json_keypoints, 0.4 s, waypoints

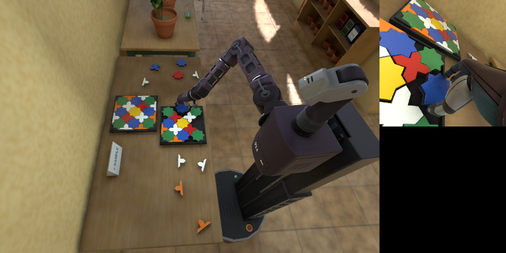R 343 -456 41, 0 0 -100, 89 -46 0, 38, tips 12 5 105, 13 72 106, 5 38 53, -8 36 47, -18 35 43. Base. Camera 455 254 979, -12 -52 -85, -99 14 6
{"arm": {"points": [342.5, -456.1, 160.6, 317.2, -442.7, 40.6, 368.5, -469.1, 40.7], "thumb": [12.4, 4.7, 104.6], "index": [13.1, 72.3, 105.5], "middle": [5.3, 37.6, 53.3], "ring": [-8.4, 36.0, 47.3], "little": [-18.4, 34.8, 43.5]}, "base": [0.0, 0.0, 0.000]}

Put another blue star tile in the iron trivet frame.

{"arm": {"points": [344.3, -452.6, 160.0, 325.0, -443.2, 40.0, 362.9, -463.1, 40.0], "thumb": [13.4, 19.7, 103.5], "index": [13.9, 58.5, 104.5], "middle": [5.3, 37.6, 52.3], "ring": [-8.9, 35.4, 46.8], "little": [-17.5, 34.0, 43.3]}, "base": [0.1, -0.1, 0.000]}
